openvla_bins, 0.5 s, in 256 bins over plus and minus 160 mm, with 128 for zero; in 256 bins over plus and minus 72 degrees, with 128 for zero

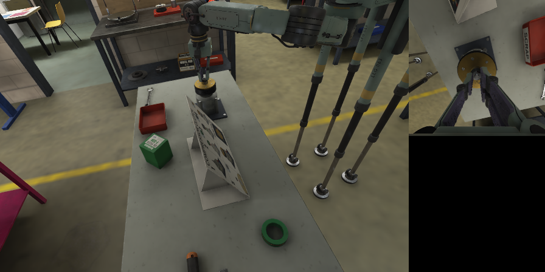R -1 -257 916, 12 71 69, -98 -1 17, 14. Base. Camera 638, -11 -71 -69

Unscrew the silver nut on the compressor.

126 128 128 121 83 85 52 128 128 128
